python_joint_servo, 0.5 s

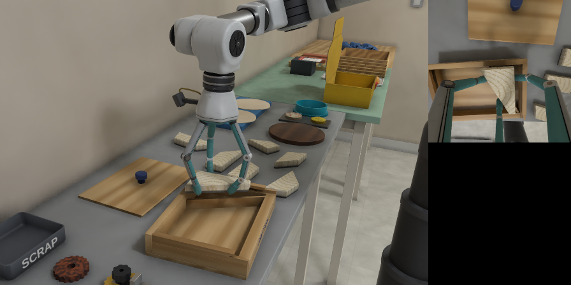R joints 71 9 -92 88 -109 85 16, 415 125 63, 0 0 -100, -44 -90 0, 66, tips 0 -38 199, 38 21 199, -32 18 200. Torso joints 483. Base. Camera 97 818 463, 39 -84 -37, -90 -43 4
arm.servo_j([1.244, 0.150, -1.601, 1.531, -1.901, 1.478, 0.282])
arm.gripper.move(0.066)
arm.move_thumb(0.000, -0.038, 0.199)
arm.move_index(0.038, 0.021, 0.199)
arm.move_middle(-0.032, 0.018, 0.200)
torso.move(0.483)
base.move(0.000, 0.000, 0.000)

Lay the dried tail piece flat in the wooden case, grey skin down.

arm.servo_j([1.219, 0.150, -1.615, 1.507, -1.922, 1.452, 0.285])
arm.gripper.move(0.051)
arm.move_thumb(0.000, -0.033, 0.199)
arm.move_index(0.026, 0.013, 0.197)
arm.move_middle(-0.028, 0.018, 0.199)
